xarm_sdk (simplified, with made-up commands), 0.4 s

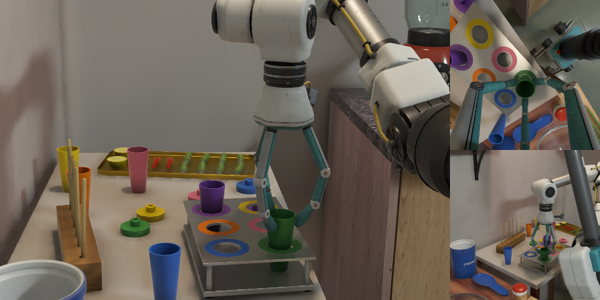R 357 -183 898, 0 0 -100, -26 97 0, 36, tips 0 -24 198, 22 12 199, -21 12 199. Camera 657 807 1301, -20 -94 -28, -98 21 1
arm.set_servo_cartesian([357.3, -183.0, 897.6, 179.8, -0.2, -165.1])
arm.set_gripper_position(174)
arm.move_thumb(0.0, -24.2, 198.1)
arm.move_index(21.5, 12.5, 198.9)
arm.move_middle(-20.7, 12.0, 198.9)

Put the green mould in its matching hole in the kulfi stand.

arm.set_servo_cartesian([356.5, -182.8, 890.9, 179.8, -0.1, -164.9])
arm.set_gripper_position(191)
arm.move_thumb(0.0, -25.6, 198.3)
arm.move_index(22.7, 13.0, 199.0)
arm.move_middle(-21.8, 12.6, 199.0)
